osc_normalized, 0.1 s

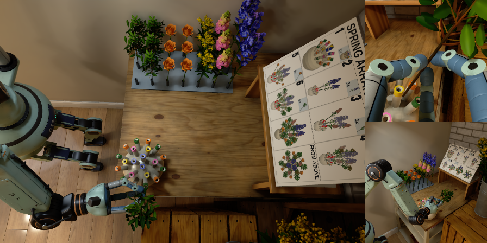R 495 -302 228, 97 22 -11, 12 -83 -54, 9, tips 0 -7 144, 12 8 147, -14 9 148. Base. Camera 589 -324 955, 4 32 -95, 100 1 4

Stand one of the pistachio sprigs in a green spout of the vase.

[0.024, -0.059, -0.039, 0.011, 0.011, -0.036, 1.00, 0.000, 0.000, 0.000, 0.000, 0.000, 0.000, 0.000, 0.000, 0.000, 0.000, 0.000, 0.000]
